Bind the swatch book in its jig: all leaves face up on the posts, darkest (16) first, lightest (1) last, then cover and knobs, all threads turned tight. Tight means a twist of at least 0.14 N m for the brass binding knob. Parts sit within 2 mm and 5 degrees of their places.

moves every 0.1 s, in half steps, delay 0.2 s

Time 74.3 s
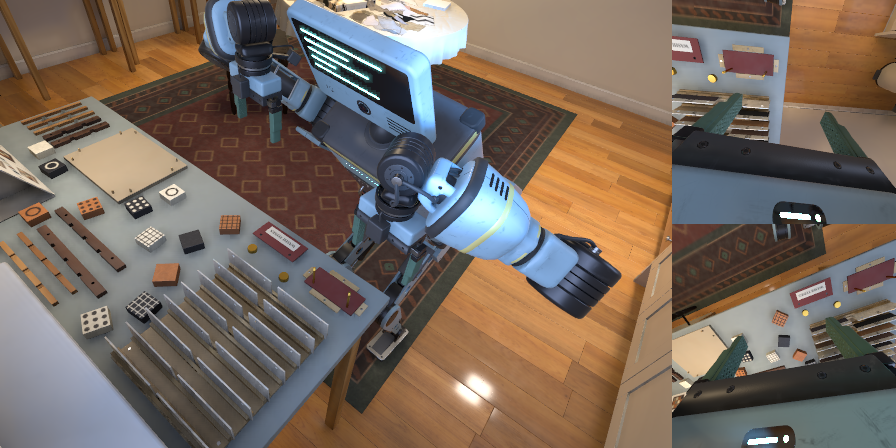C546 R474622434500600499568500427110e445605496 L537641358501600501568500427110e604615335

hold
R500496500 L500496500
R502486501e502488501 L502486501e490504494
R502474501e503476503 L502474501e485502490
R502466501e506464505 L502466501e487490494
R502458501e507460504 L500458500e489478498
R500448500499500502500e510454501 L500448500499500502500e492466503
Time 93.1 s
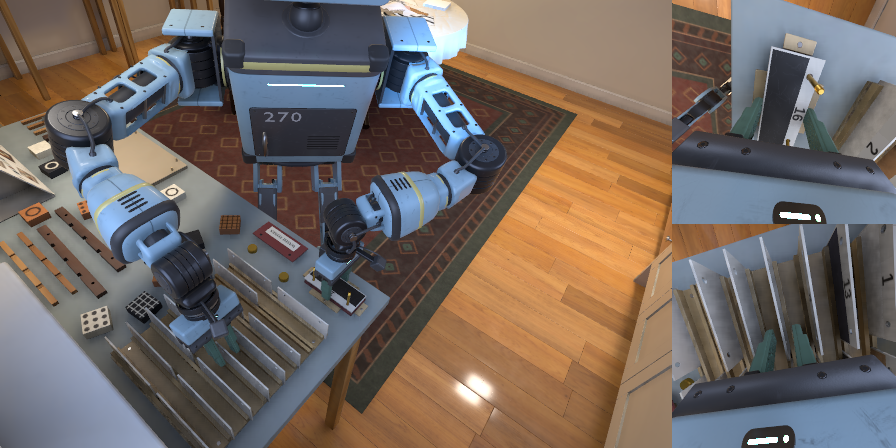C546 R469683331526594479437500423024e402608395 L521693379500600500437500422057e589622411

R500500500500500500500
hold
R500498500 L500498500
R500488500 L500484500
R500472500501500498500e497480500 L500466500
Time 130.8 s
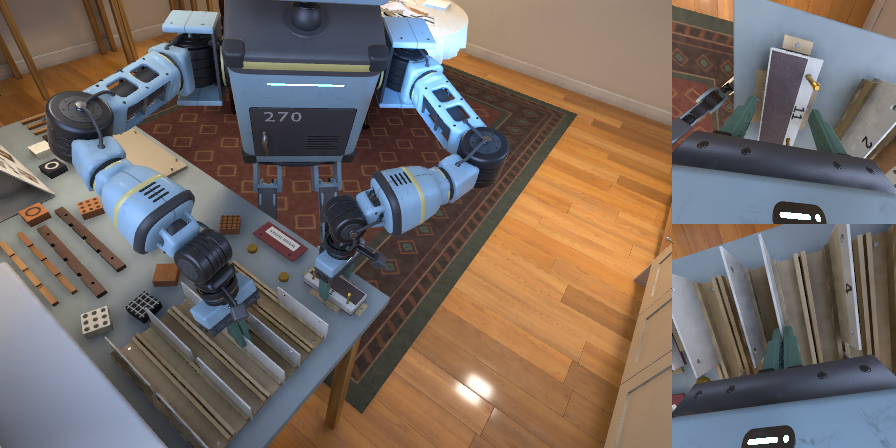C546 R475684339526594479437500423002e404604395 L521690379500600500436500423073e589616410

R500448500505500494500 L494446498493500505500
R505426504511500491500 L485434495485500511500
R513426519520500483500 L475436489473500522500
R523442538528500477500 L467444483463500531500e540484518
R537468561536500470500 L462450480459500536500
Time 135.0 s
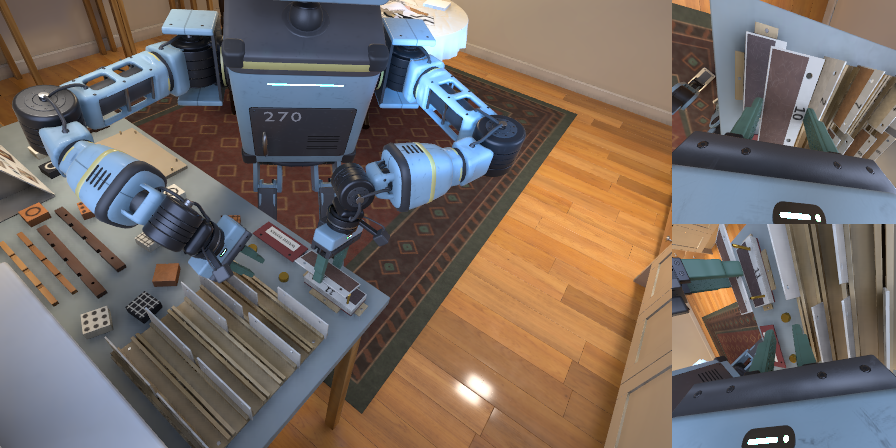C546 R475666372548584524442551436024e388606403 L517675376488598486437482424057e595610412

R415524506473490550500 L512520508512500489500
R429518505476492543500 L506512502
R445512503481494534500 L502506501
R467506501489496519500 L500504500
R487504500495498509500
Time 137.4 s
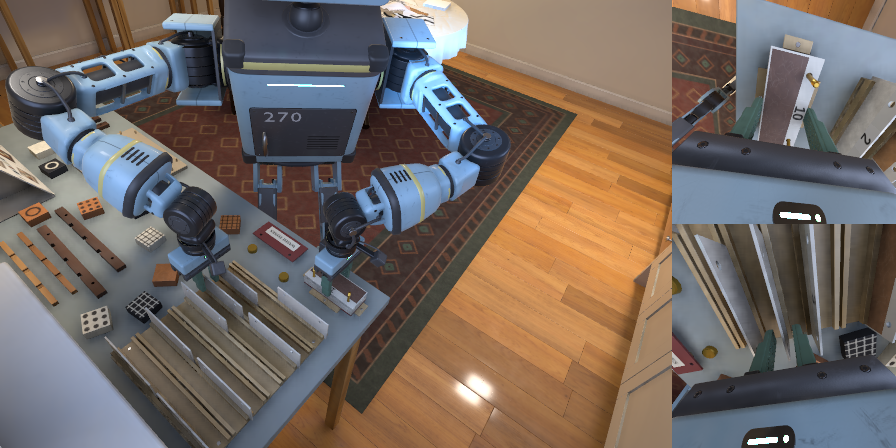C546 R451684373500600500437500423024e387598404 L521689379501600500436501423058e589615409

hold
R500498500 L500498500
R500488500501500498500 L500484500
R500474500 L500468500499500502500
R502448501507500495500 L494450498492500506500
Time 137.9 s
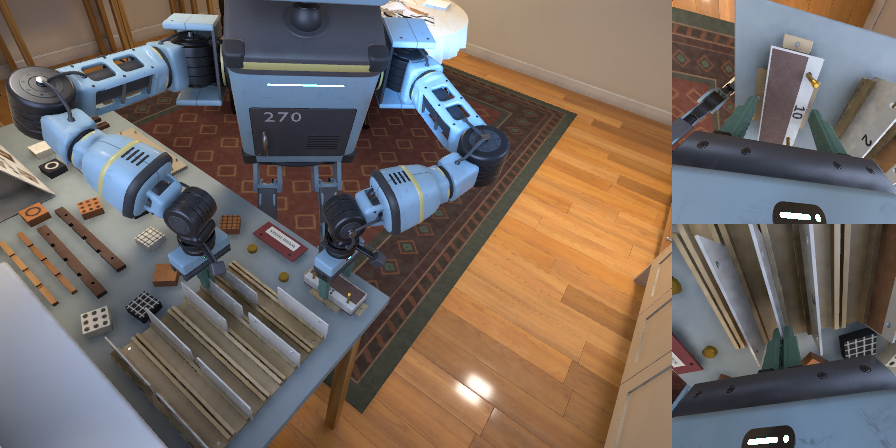C546 R450684373500600500437500423002e386598404 L521690379501600500436501423073e588615409

R507430504513500490500 L488438495485500511500
R524428502520500483500e499480504 L476438488473500522500
R544440504527500478500e515488492 L466446484465500531500
R575466501533500473500 L462450480459502536500
R599488501540500469500 L460452479456502539500
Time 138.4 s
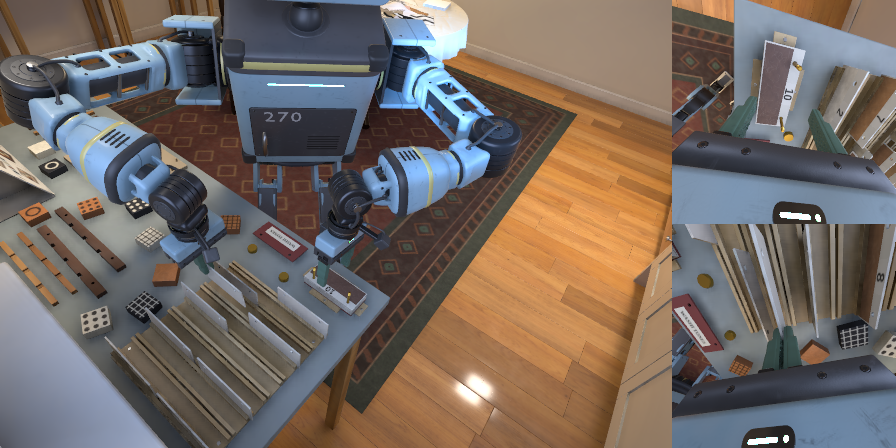C546 R453670374508599509437512423002e384594406 L518676378492599488437486424073e594610411

R611500500543500466500 L463458481460500534500
R612502499541502464500 L469464487467500529500
R609502499540502466500 L481474492477500520500
R599500498537502469500 L493488496489500509500e506502505
R572500499528502477500
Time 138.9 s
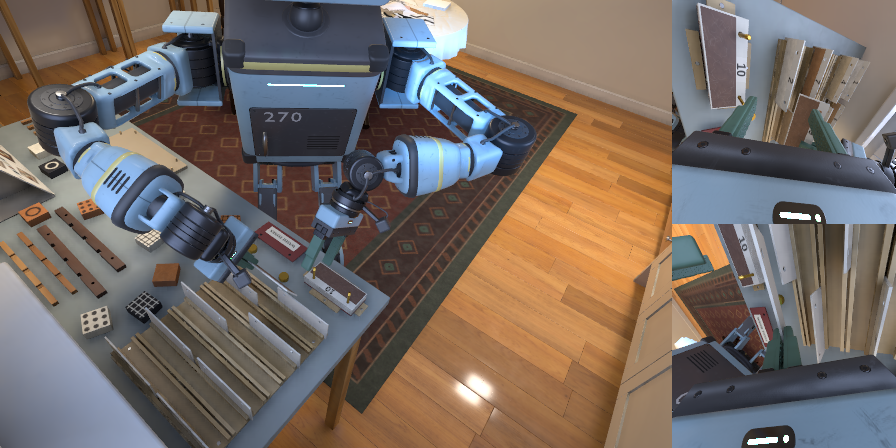C546 R481665374537580546449559438002e403607395 L508663372461579453449439439073e604614417

R543502500515500486500 L498500499
R518500500507500492500
hold
hold
hold
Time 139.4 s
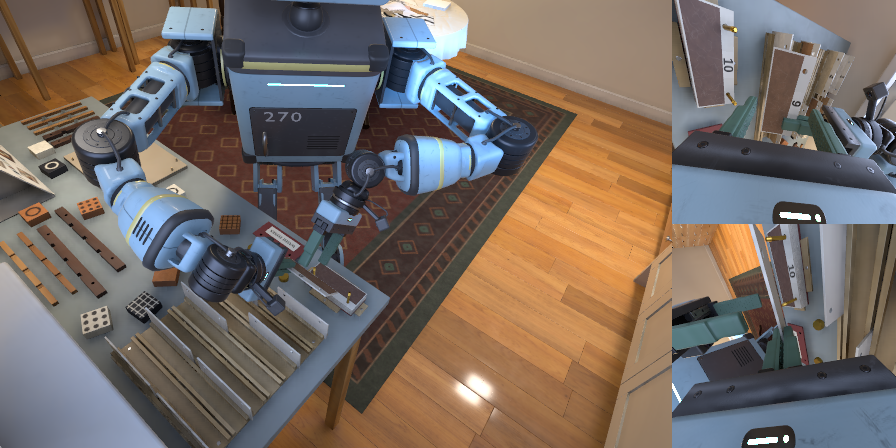C546 R495665374549564559460577450002e413615392 L507663372459577451451436441073e604613417

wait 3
L495508496
L491516489498500499500
L487524484498498499500
L486526483
L489520488
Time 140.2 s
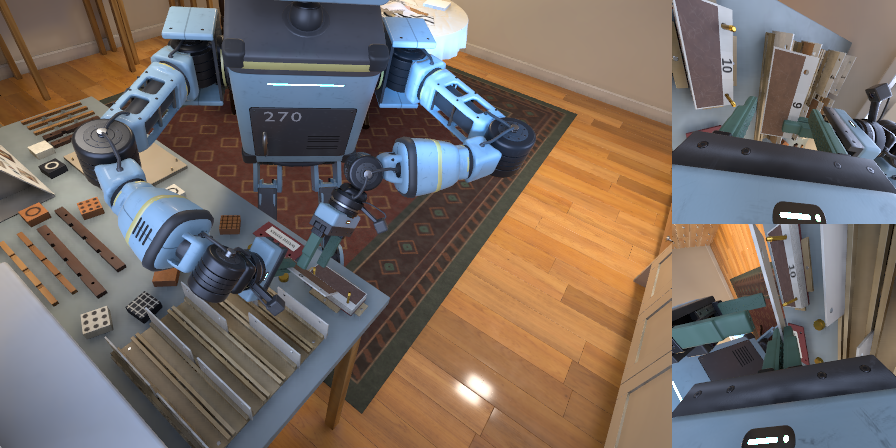C546 R495665374549564559459577451002e413615392 L506664371460577450451436441073e603614417

L495510493498500499480
L497504497
hold
L500500500
R500500500500500500522
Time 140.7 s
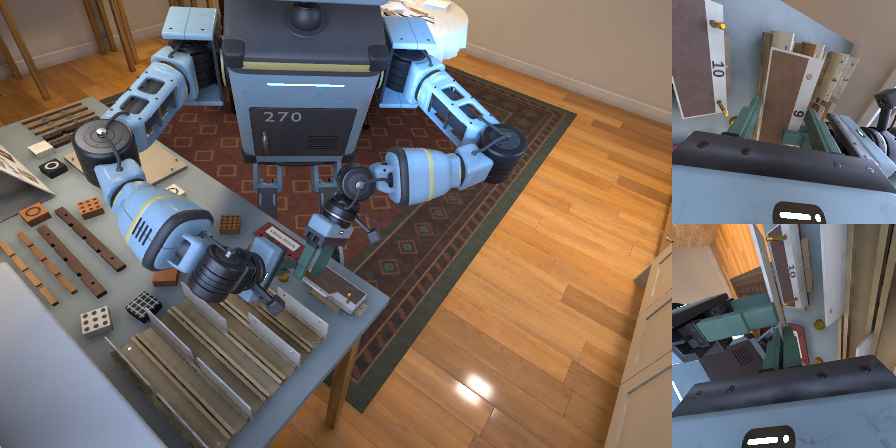C546 R495665374549564559459577451002e413615392 L504669368461577450451436441058e599617415

L500500500500500500494
hold
hold
R498500499 L502500501501500498500
R492492491499500502500 L509504505508500494500
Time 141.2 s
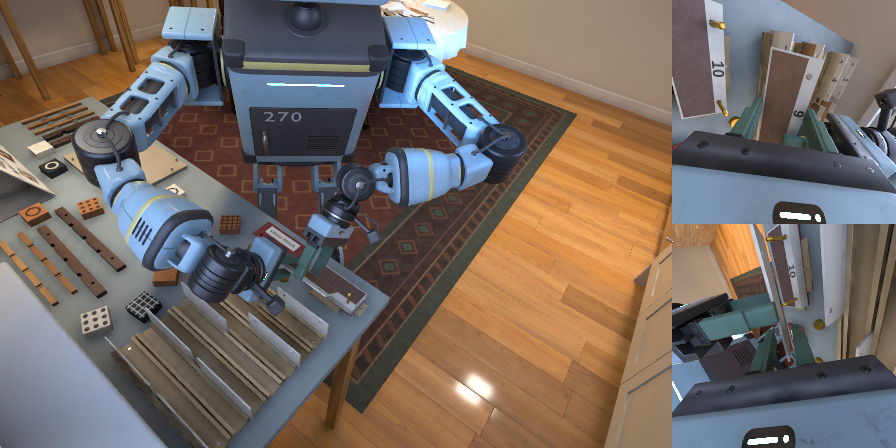C546 R495665374549564559459577451024e413615392 L504669368461577450451436441057e599617415

R480486483496502502500 L516510509515500489500
R454488471486504504500 L528516516525500480500
R425496462475504508500e447464512 L540522524537498469500
R396508455463506513500 L548522530544500464500
R379522457453508518500 L548522533546500465500
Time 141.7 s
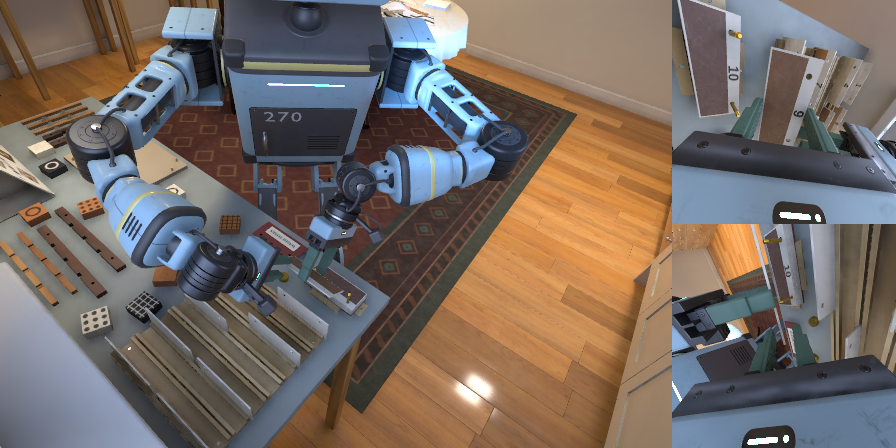C546 R488663369548569553457572446024e406610394 L509671371470588462444452433057e597612413

R373526457447508518500 L545522531542500467500
R371528457447508518500 L537522524535500472500
R371528457447510518500e412480562 L524522515524500481500
R376524457447510518500e421486564 L512520508511500491500
R392518463454508516500e436494559 L506514502503500497500
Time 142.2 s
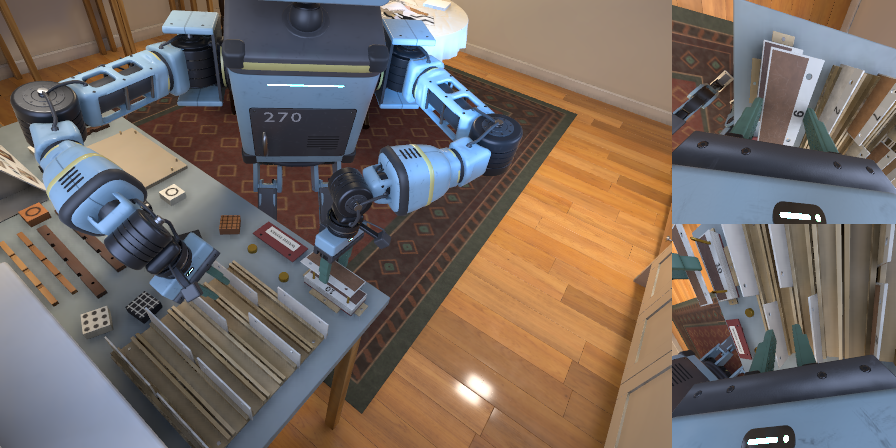C546 R458668358539590517444538426024e385604404 L520677378496600495437494423057e592609410

R410516470464506514500e453498549
R445508479477504509500 L500500500500500500500
R475506492489502504500 L500502500
R494504498
R498500499
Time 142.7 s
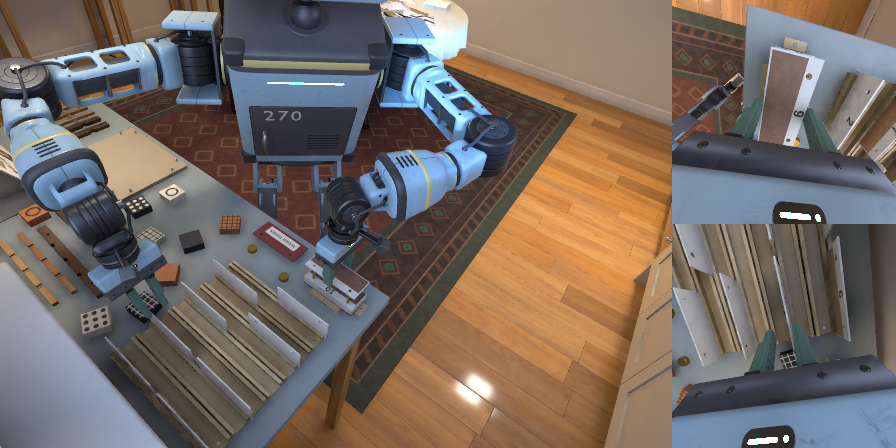C546 R431673349527594479436501423024e369602419 L521680379500600500436500423057e590609410

hold
hold
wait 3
R500508500
R500520500500498500500 L500502500
R500536500 L500506500
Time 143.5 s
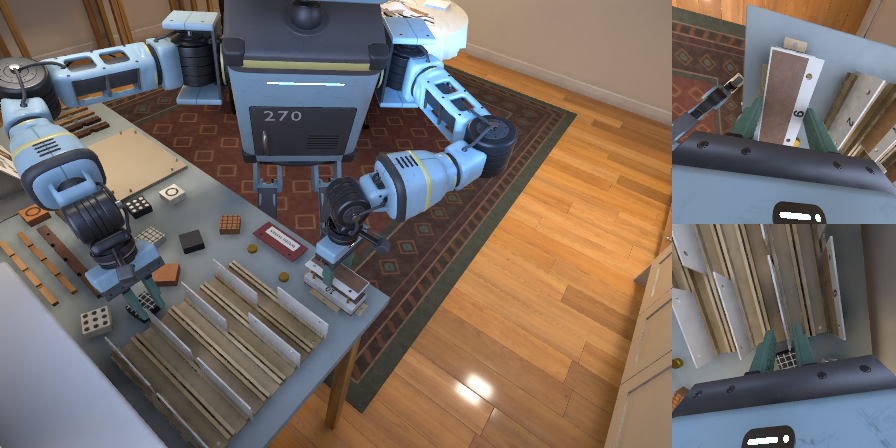C546 R431673348527594478436500423024e369602419 L521680379500600500436500423057e590609410

R498544499 L500512500
R498540499 L498522499
R500528500 L498532499
R502514501 L500534500
L502530501
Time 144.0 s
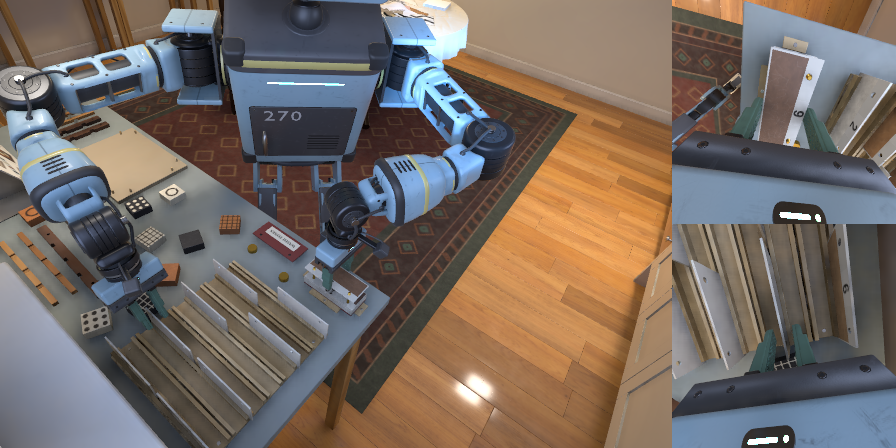C546 R431683348527594479437500422024e370605417 L521683379500600500436500423057e590611410

R500500500 L502520501
R500500500500500500476 L500508500500500500516
hold
R500500500
L500500500
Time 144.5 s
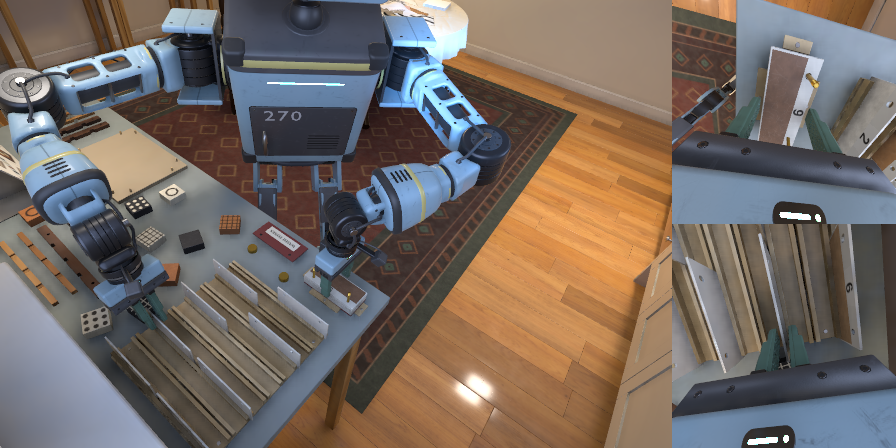C546 R431684348527594478437500422007e371606417 L521689379500600500436500423071e589615410

R500498500 L500498500
R500488500 L500486500
R500472500503500500500 L498468499499500502500
R502448501507500495500 L493450496492500506500e514468502
R507428504511500491500e495474506 L484438494484500513500
R522426511517500486500 L474440488472500523500
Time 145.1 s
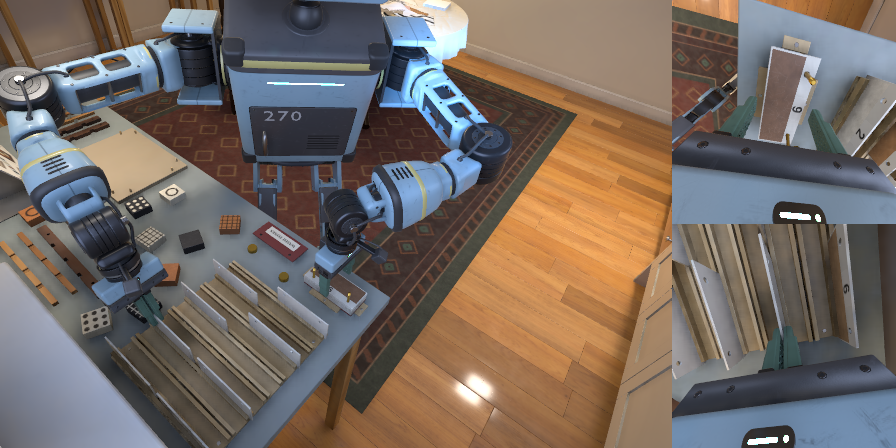C546 R431681348527594479437501423002e370605417 L521686379500600500436500423073e589613410

R541438517523500483500 L466446481461500533500
R569468527524500481500 L463452481457502537500
R592486534525500480500 L460452482456502539500
R604498539528500477500 L463458484461500533500
R605502538528500477500e538512465 L472464486469500526500
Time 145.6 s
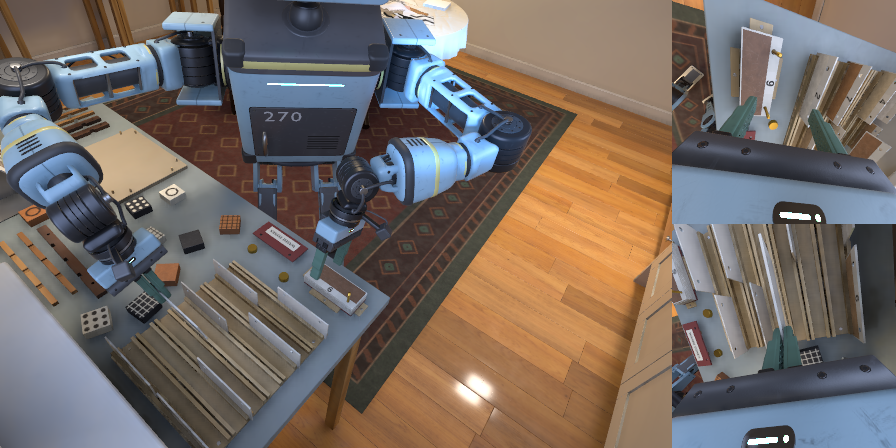C546 R440665352539592494438522425002e372601416 L514670375477593472441464428073e599609414

R605504540528500477500 L482478493480500517500
R608502540528502477500 L493490496491500508500
R607502542528502477500 L497498497497500503500
R604500539525500477500
R598500537524500478500
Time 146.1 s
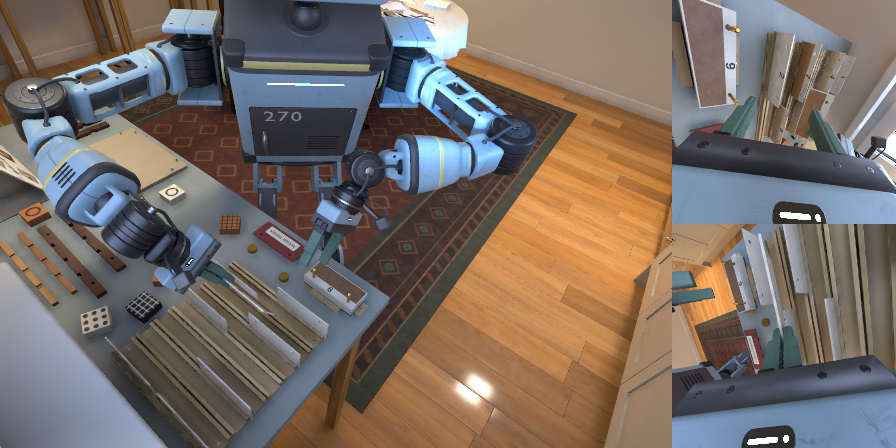C546 R469665363558580517446553435002e382606406 L507663372459577451451436441073e604613417

R590498533523500480500e545528475
R566498525517500486500
R541500514511502491500
R517500504
hold
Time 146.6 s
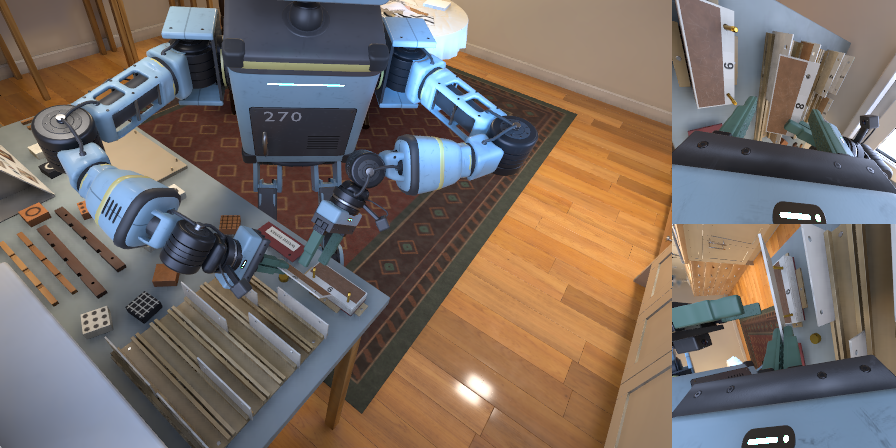C546 R494665372571563533458575449002e394614399 L507663372459577451451436441073e604613417

hold
hold
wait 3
L497510495
L492518488498500499500
L487526484
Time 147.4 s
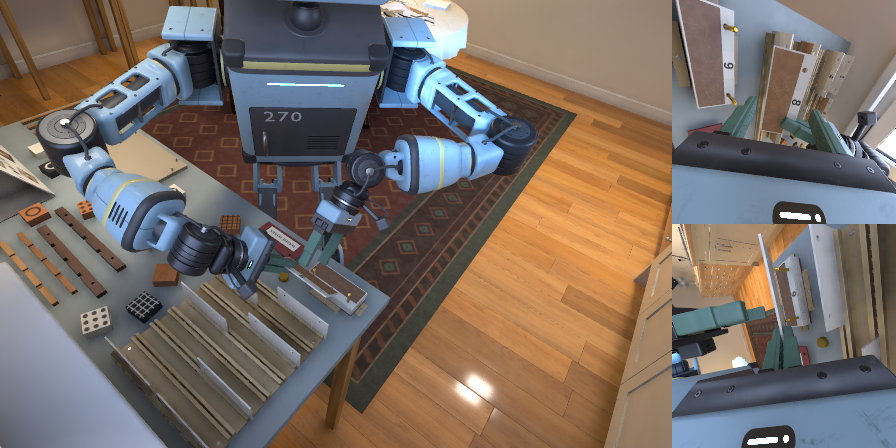C546 R496665373572560533459577450002e395615399 L507663372459577451451436441073e604613417

L486528483500498497500
L490520487
L495510490500500500480
hold
hold
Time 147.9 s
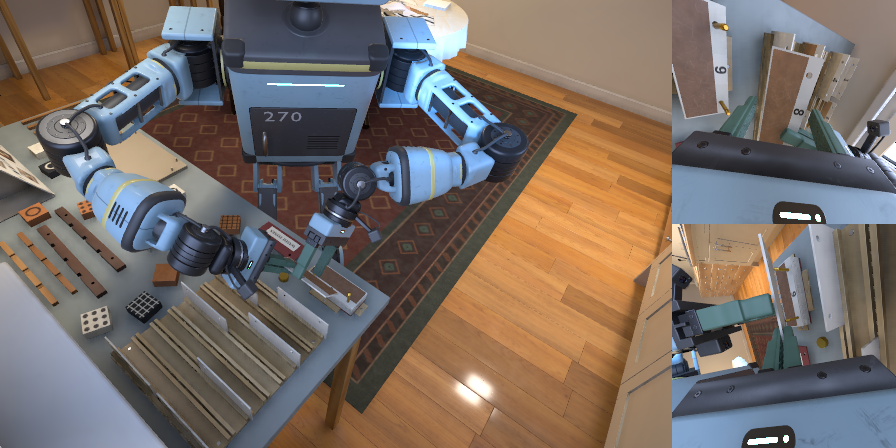C546 R496665373572560533459577450002e395615399 L504669368461577450450436441073e600617415

hold
R500500500500500500522
L500500500500500500494
hold
hold
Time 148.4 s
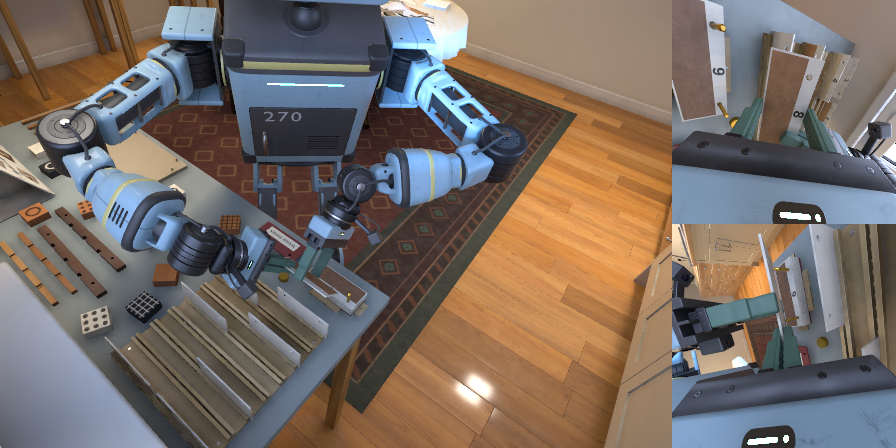C546 R496665373572560533459576450008e395615399 L504669368460577450450436441057e600617415

R497498500 L502500501501500498500
R490492497 L506504505505500494500
R481488489497500503500 L515508510513500488500
R471490475489500509500 L530516518527498478500
R466496463480500517500 L542520525539498470500
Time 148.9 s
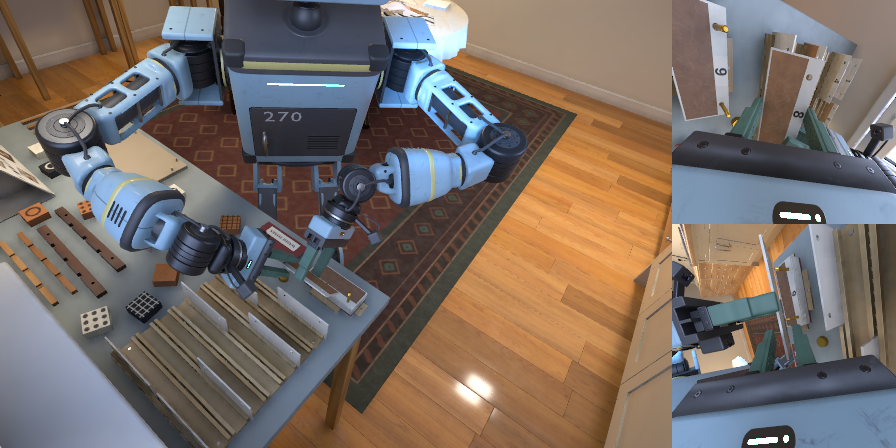C546 R495665373572560533459576450024e394615399 L505669368462579452449438440057e599616415

R471510454467500527500 L546522532543500466500
R478524449458500533500 L548522533544500464500
R480528446456500536500 L545522531542500467500
R480528443456500539500 L537522524535500472500e471488485
R482528445456500539500 L524522515523500483500
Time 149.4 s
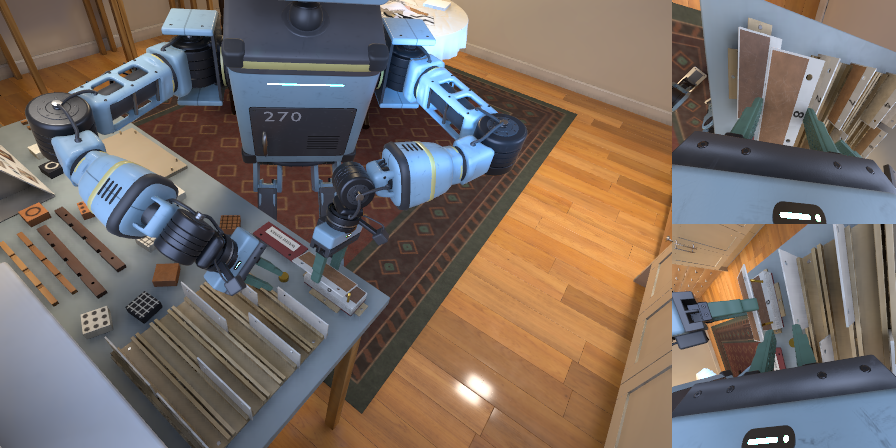C546 R487667361556582514445549433024e396603398 L517675376489598485438482424057e593608411

R482524450459500536500e538450490 L512518508511500491500
R484516460465500528500 L506512502
R489510472476500519500 L502506501
R493508486489500509500 L500504500
hold
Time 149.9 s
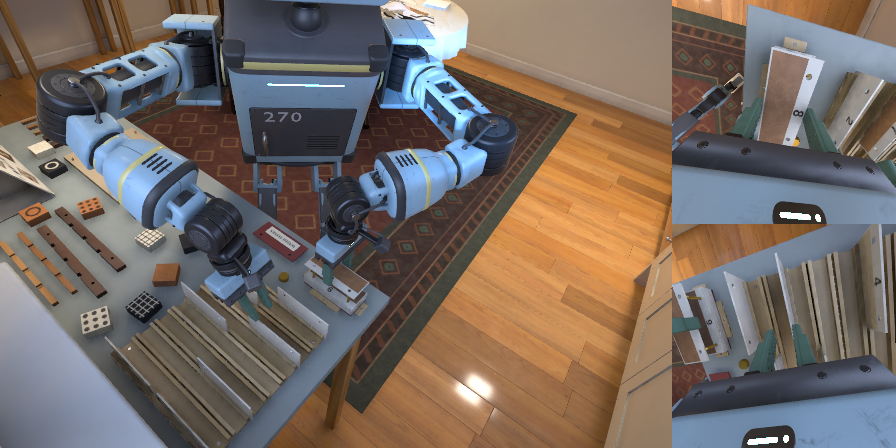C546 R483672349530594483436507423024e404594395 L521679379501600500437500423057e590608409

hold
hold
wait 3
R502508501 L500500500502500501500
R502520504
R502536504500498500500 L500502500
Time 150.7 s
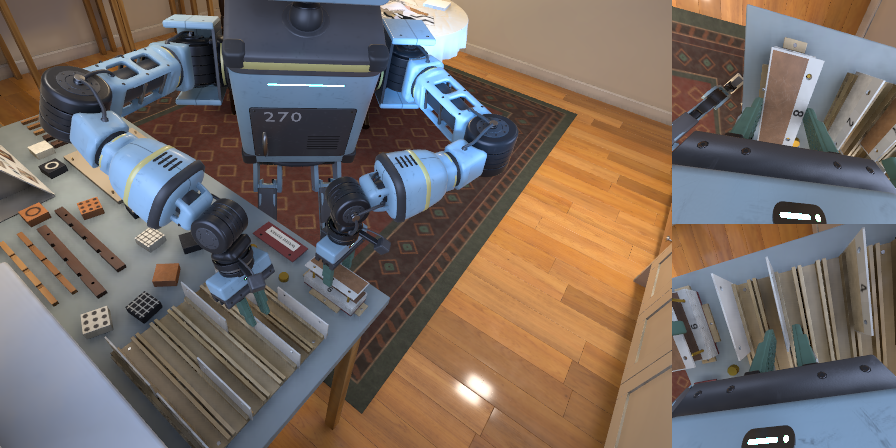C546 R482673347526594479436500423024e405593395 L521680379500600500437500423057e590609409

R502544504 L500508500
R500540503 L500520500502498501500
R500528500 L500532500
R500516500 L500534500500500500500
L500530500
